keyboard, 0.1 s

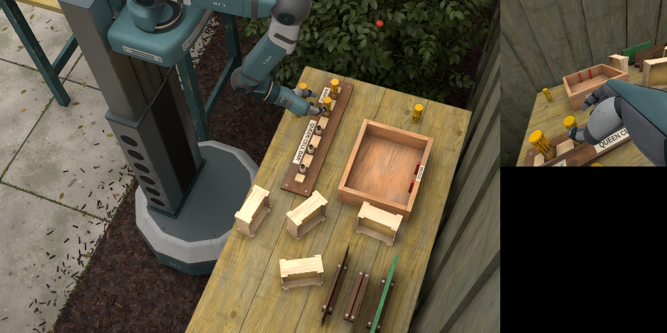R 84 1550 1067, 71 58 40, 49 0 -87, 24, tips 16 20 124, 15 74 125, 6 43 74. Camera 1662, -7 87 48, 100 8 0

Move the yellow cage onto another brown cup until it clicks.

> d4 f4 w3 q1 x1 thumb 0 3 0 index 0 -2 0
